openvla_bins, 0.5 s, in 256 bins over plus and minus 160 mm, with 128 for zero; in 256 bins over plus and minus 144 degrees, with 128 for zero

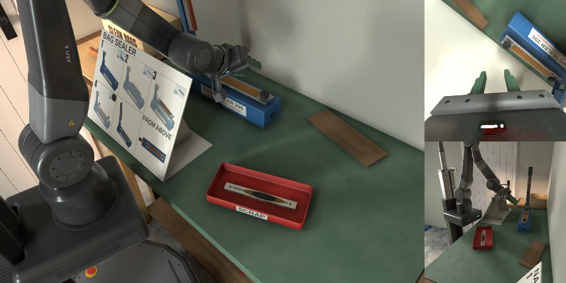R 101 -196 915, 65 -2 76, -74 22 64, 40. Base. Camera 736, -7 -70 -71

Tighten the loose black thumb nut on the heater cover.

128 128 129 128 128 128 93 128 128 128
